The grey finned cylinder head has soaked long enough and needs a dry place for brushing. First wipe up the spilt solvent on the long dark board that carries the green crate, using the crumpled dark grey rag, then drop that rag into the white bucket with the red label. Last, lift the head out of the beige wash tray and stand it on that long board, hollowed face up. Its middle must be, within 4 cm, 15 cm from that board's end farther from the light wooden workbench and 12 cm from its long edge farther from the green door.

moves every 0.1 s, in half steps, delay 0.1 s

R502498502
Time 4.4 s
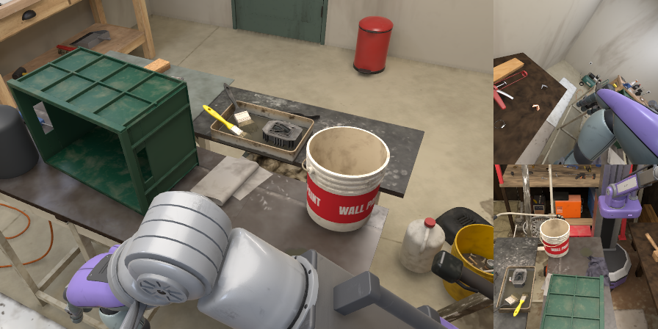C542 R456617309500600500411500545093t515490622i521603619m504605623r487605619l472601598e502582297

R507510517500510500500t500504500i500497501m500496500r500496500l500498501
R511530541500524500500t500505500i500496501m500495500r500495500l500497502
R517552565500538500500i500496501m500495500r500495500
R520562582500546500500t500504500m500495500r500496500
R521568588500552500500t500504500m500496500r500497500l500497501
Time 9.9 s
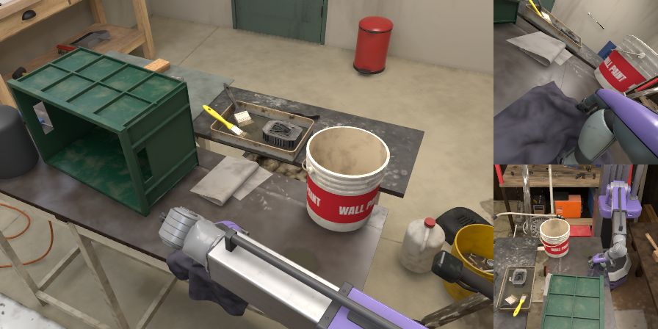C542 R478712406500600500573500568071t515503622i521589623m504589622r488589620l472589604e480662370

Rt500504500i500494500r500496500l500502500
Rt500504500i500492500m500495500r500496500l500503499
Rt500505500i500493500m500495500r500496500l500501500
Ri500493500m500495500r500496500l501497501
Rt500505500i500494500m500496500r500496500l501496501
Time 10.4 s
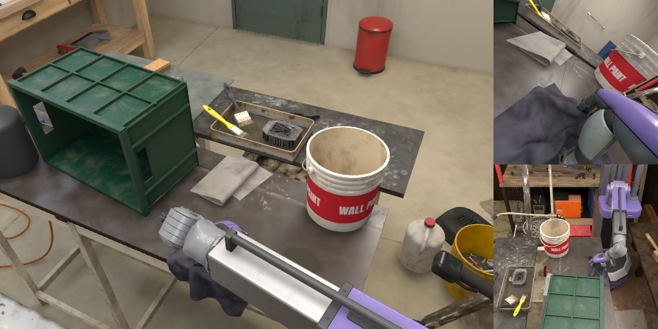C542 R478712406500600500573501568058t515507622i521578623m504582622r488583620l472590604e480662370

Rt500505500i500495500m500496501r500495500l500496501
Rt500505500i500496500m500496501r500495500
Rt500505500i500496500m500496500r500495500l500501500
Rt500506500i500496500m500495500r500495500
Rt500506500m500495500r500494500l501500500
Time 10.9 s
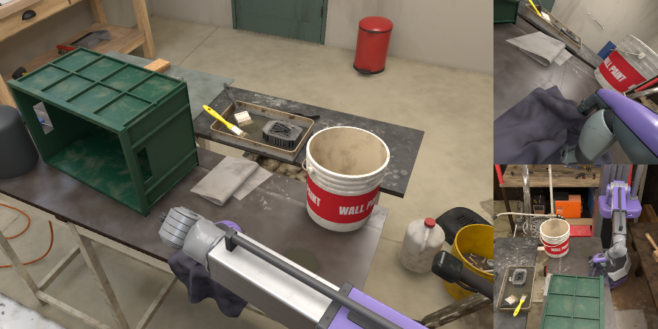C542 R478712406500600500573500568047t515512622i521571623m504577623r488575620l472588605e480662370

Rt500506500i500497500m500496500r500494500l500497501
Rt500506500i500497500m500496500r500494500
Rt500506500i500496500m500496500r500494500l500497501
Rt500507499i500496500m500496500r500494500l500496501
Ri500496500m500496500r500494500l500496501
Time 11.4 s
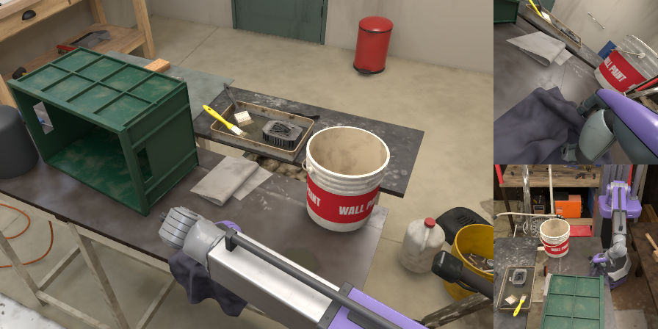C542 R478712406500600500573501568039t515515622i521566623m504571622r488566620l472583606e480662370

Rt500506500i500496500m500496501r500494500l500496501
Rt500506501i500496500r500494500l500496501
Rt500505500i500496499m500496500r500494500l500496501
Rt500507500i500496499m500495500r500494500l500495501
Rt500507500m500495500r500494499l500495501
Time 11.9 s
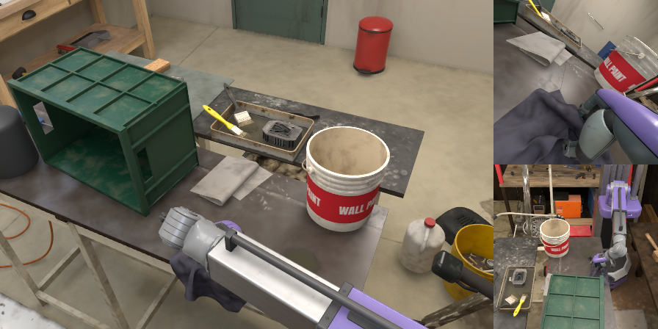C542 R478712406500600500573500568028t515520622i521560622m504566623r488558620l472577607e480662370

Rt501502500i500500501m500496500r500493499l500494500
Rm500496500r500494500
Rm500496500r500495500l500496500
Ri500498500m500496501l500494500
Ri500496499m500496501l500494500
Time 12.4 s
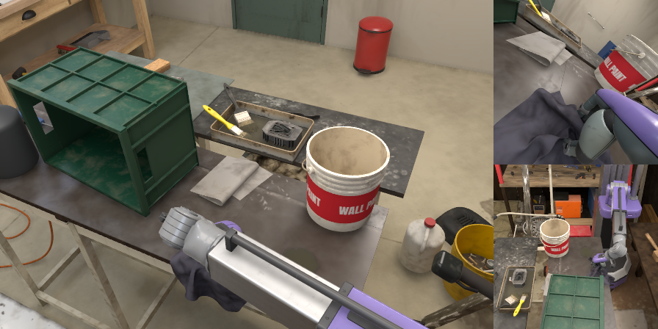C542 R478712406500600500573501568023t515521622i521560622m504557622r488548620l472568608e480662370

Ri500495499m500496500l501494500
Rm500496500l501495500
Ri500497499m500496500l500496500
Ri500496499m500496501l500495500
Rm500496500l500495500
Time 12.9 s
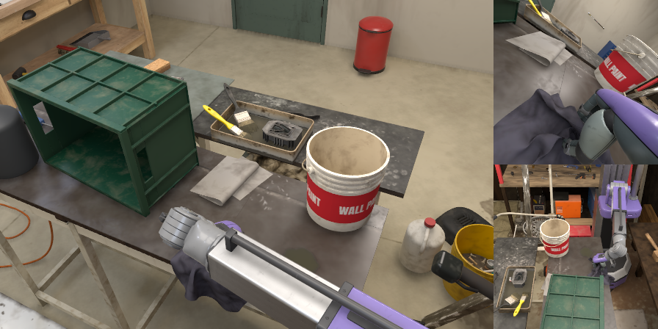C542 R478712406500600500573500568016t515521622i521553621m504550622r488548619l472560608e480662370

Rl500495499
Ri500497499l500495499
Rt501516497i500496498m500498499l500494499
Rt503528492i499490496m500495497
R502506500t504537486i499486494m501492496
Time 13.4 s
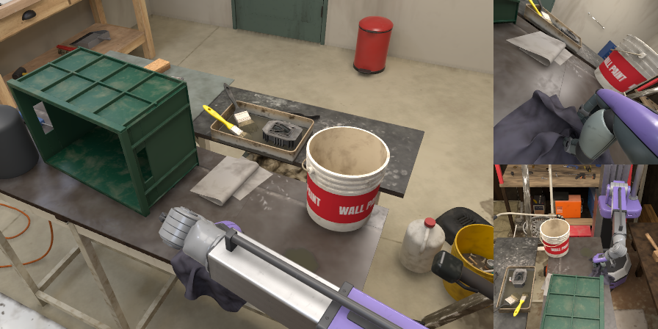C542 R478712406500600500573500568000t515532620i521547618m504545621r488548619l472551606e480662370

Ri499487494m501493497
R502500500t504529487i499486493
R502478500t504530486
R502450500
R510426499t504530486i498485492
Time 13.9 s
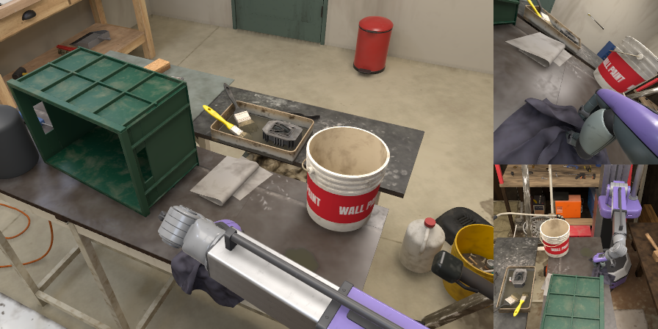C542 R478708406500600500573500568000t516534621i521548619m504545622r488548619l472550606e480658370

R524420498
R554436498
R584460498t503530485
R604482498
R608494498
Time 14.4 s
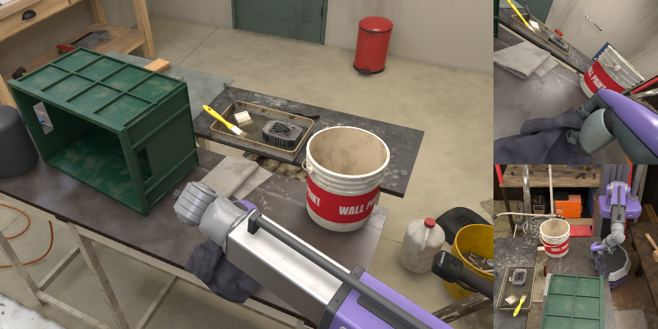C542 R493694406500600500573500568000t516535621i522549619m504545622r488548619l472550606e495647368

R600512498
R588530499
R558548498
R528562500
R510564501
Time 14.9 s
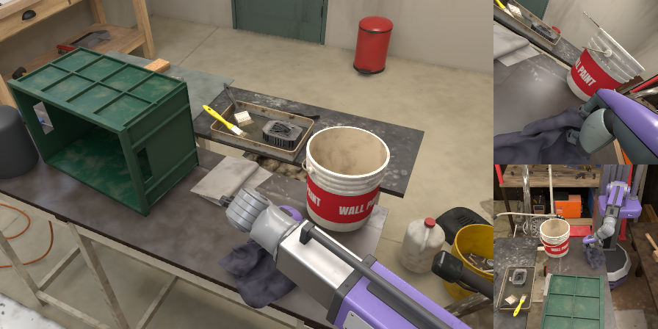C542 R512702405500600500573500568000t516536621i522549619m504545622r488548619l472550606e511652366

R504556500502498500500
R502534500
R500512498500500500500
R500500500
hold
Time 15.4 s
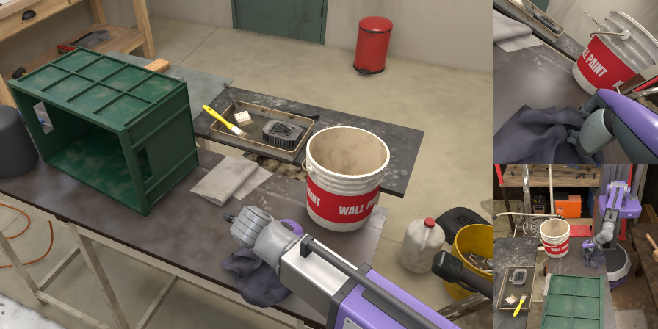C542 R512711406500600500573500568000t516536621i522549619m504545622r488548619l472550606e512662366

hold
hold
hold
hold
hold
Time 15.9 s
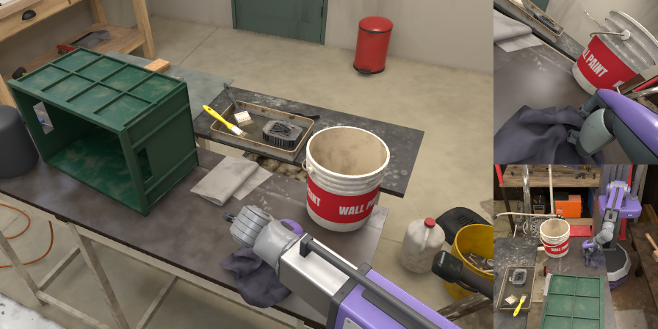C542 R512711406500600500573500568000t516536621i522549619m504545622r488548619l472550606e512662366

hold
hold
hold
hold
hold
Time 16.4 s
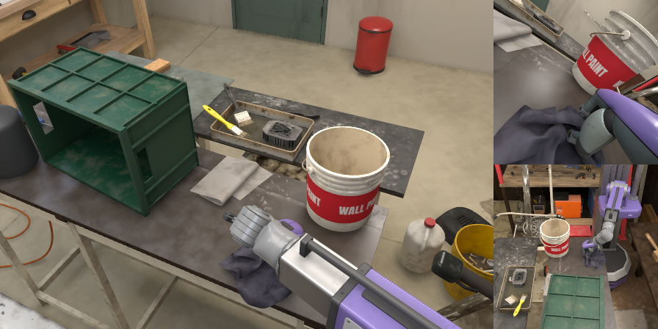C542 R512711406500600500573500568000t516536621i522549619m504545622r488548619l472550606e512662366

hold
hold
hold
hold
hold
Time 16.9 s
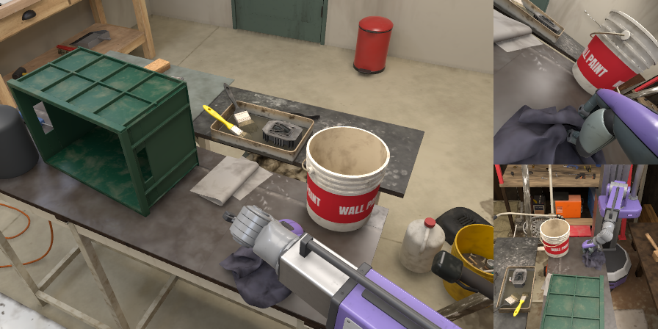C542 R512711406500600500573500568000t516536621i522549619m504545622r488548619l472550606e512662366

hold
hold
hold
hold
hold
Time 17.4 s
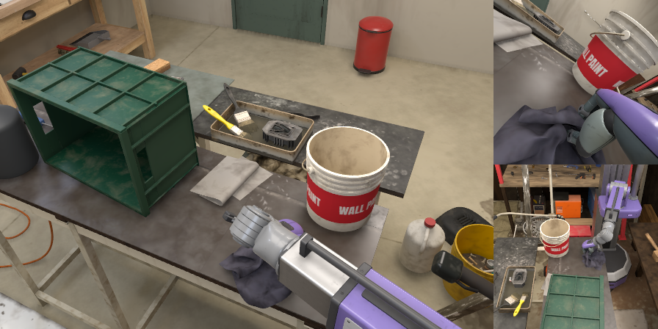C542 R512711406500600500573500568000t516536621i522549619m504545622r488548619l472550606e512662366

R500500498
R506502474
R514502447
R533502438
R550502448
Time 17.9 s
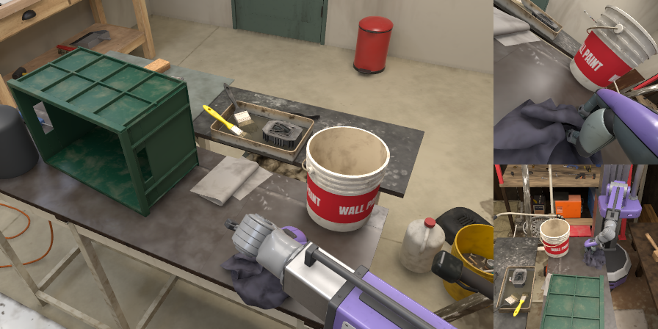C542 R515712397500600501573500568000t516536621i522549619m504545622r488548619l472550606e516662358

R564502471
R573502491
R571502517
R561502541
R542502559
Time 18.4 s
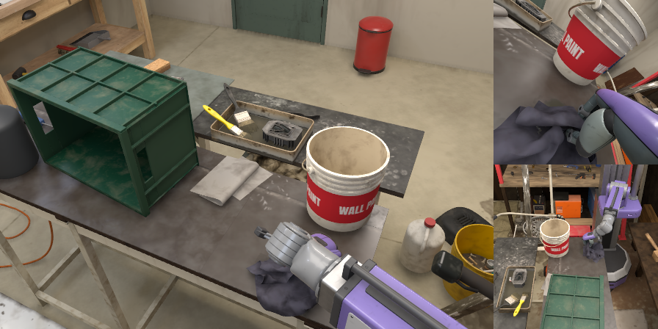C542 R532712397499600500573500568000t516536621i522549619m504545622r488548619l472550606e531662357

R523502570
R497502572
R473502568
R452504555
R437504535
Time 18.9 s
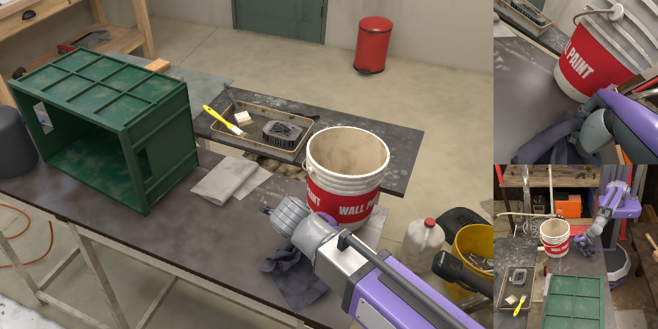C542 R529712413500600500573500568000t516536621i522549619m504545622r488548619l472550606e527662372

R429504509
R429504487
R441504463
R456504445
R479504432
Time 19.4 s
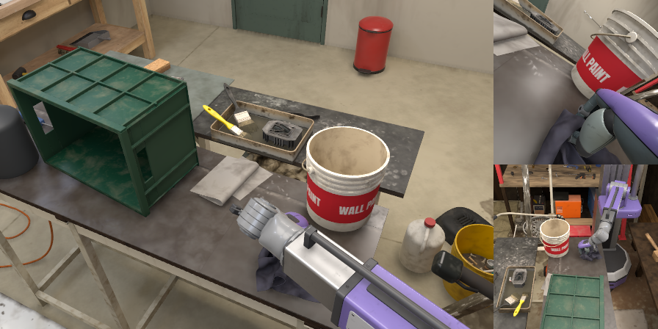C542 R514712408500600501573499568000t516536621i522549619m504545622r488548619l472550606e514662368

R501504428
R529504436
R548504447
R563504469
R571504489
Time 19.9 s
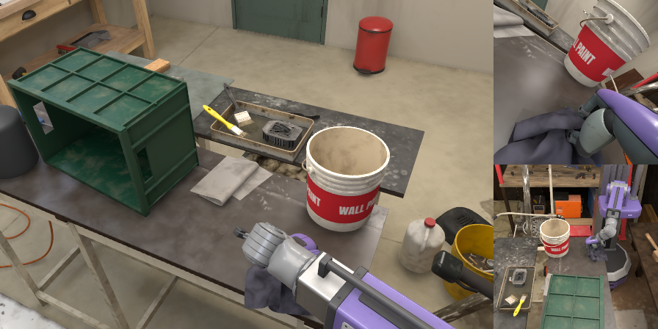C542 R520712394500600501573500568000t516536621i522549619m504545622r488548619l472550606e519662356

R569502517
R561502541
R544504559
R523504570
R497502572
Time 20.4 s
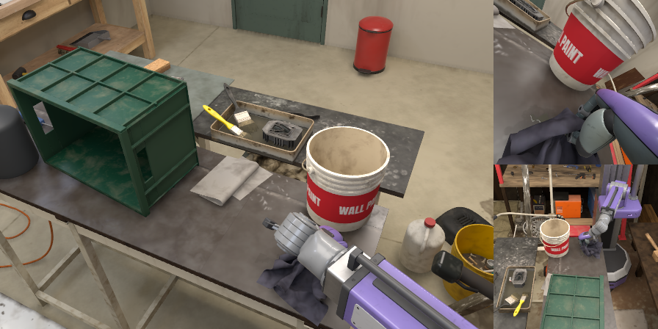C542 R534712404500600500573500568000t516536621i522549619m504544622r488548619l472550606e532662363

R473504566
R452504553
R437504535
R431504511
R431504487
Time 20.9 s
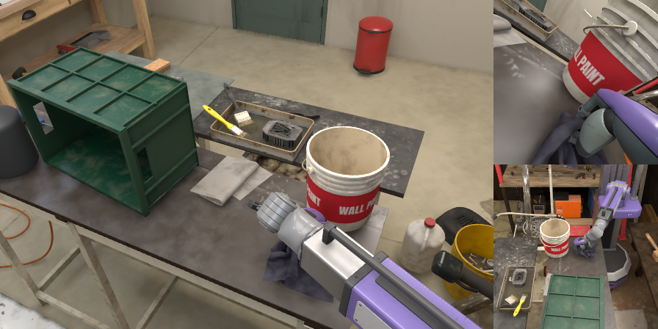C542 R522712414500600500573500568000t516536621i522549619m504545622r488548619l472550606e520662374

R441504461
R458504445
R483504437
R507504434
R530504442
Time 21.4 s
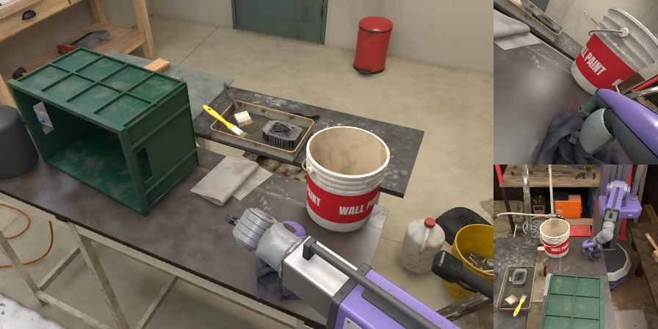C542 R514712403500600501573499568000t516536621i522549619m504545622r488548619l472550606e514662365

R547504455
R558504476
R560504499
R555502520
R543502535
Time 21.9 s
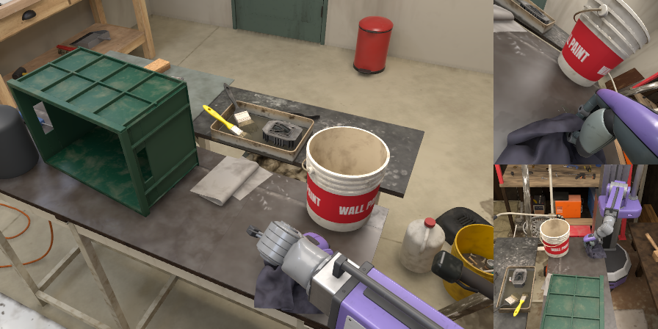C542 R526712396500600500573500568000t516536621i522549619m504544622r488548619l472550606e525662356

R527504546
R512504551
R492504550
R479504545
R466504530
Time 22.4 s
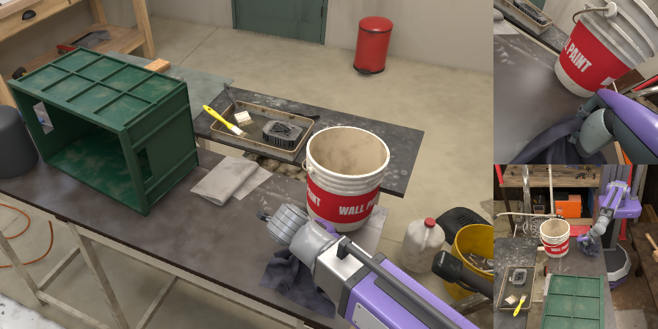C542 R530712407500600500573500568000t516536621i522549619m504545622r488548619l472550606e528662365

R461504517
R460504503
R465504489
R474504478
R482504473
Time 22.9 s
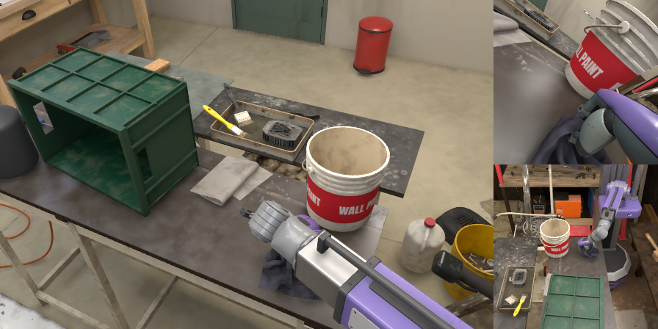C542 R520712408500600500573500568000t516536621i522549619m504545622r488548619l472550606e519662367

R492504479
R497504490
hold
hold
hold
